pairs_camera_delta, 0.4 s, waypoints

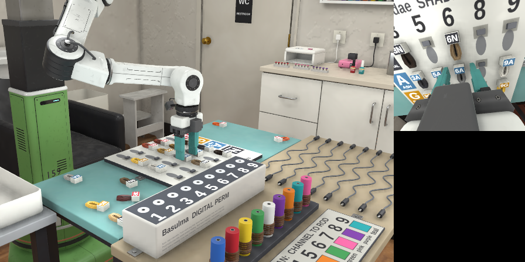R -31 67 1262, -2 95 31, -64 23 -73, 49. Base. Camera 494, 2 -95 -31

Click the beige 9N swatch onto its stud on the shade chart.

position x=-12 y=-16 z=-64 rotation rx=-0.3 ry=+13.8 rz=+4.5 grip=+1 | base forward=+0 left=+0 turn_left=+0.0
